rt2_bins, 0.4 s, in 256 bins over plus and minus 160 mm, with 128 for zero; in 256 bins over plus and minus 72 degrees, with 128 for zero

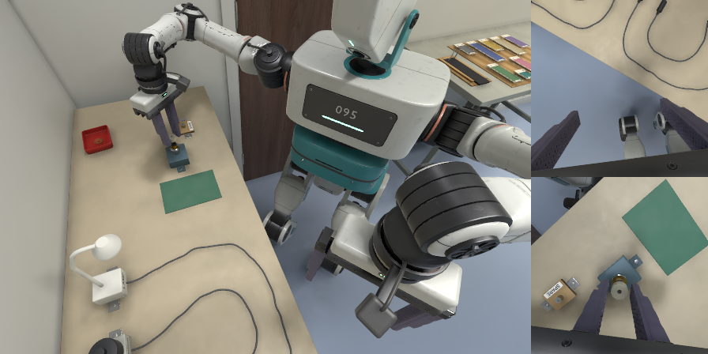R 294 -433 97, 0 0 -100, 100 7 0, 34. L 485 151 215, 0 0 -100, 0 -100 0, 128. Base. Camera 658 76 654, -54 -29 -79, -51 86 4

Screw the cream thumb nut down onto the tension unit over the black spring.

0 128 128 128 127 128 207 187 128 128 128 128 128 128 0 128 128 128
